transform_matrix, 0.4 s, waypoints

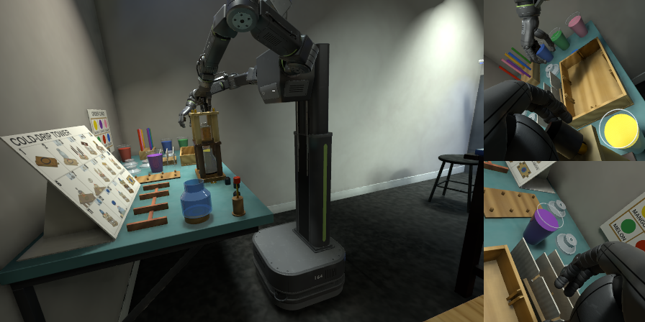R 504 -375 953, 0 0 -100, 87 49 0, 33, tips 13 17 104, 20 62 105, 6 62 105, -8 34 55, -18 33 50. L 421 -44 1038, 0 -1 -100, -25 97 0, 46, tips 12 -9 104, 20 -68 105, 5 -69 105, -8 -34 55, -18 -33 50. Base. Camera 569 1002 1032, -27 -93 -24, -95 29 -7
right matrix: -0.492 0.871 0.004 0.504 0.871 0.492 0.004 -0.375 0.001 0.005 -1.000 0.953; gripper: 0.033; thumb: 0.013 0.017 0.104; index: 0.020 0.062 0.105; middle: 0.006 0.062 0.105; ring: -0.008 0.034 0.055; little: -0.018 0.033 0.050
left matrix: -0.968 -0.252 -0.005 0.421 -0.252 0.968 -0.005 -0.044 0.006 -0.004 -1.000 1.038; gripper: 0.046; thumb: 0.012 -0.009 0.104; index: 0.020 -0.068 0.105; middle: 0.005 -0.069 0.105; ring: -0.008 -0.034 0.055; little: -0.018 -0.033 0.050
base: 0.000 0.000 0.000

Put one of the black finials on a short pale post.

right matrix: -0.492 0.871 0.003 0.504 0.871 0.492 0.005 -0.375 0.002 0.005 -1.000 0.953; thumb: 0.013 0.016 0.105; little: -0.018 0.033 0.049
left matrix: -0.961 -0.248 -0.126 0.419 -0.265 0.952 0.153 -0.046 0.082 0.180 -0.980 1.054; gripper: 0.036; thumb: 0.013 -0.017 0.104; index: 0.020 -0.061 0.105; middle: 0.005 -0.062 0.105
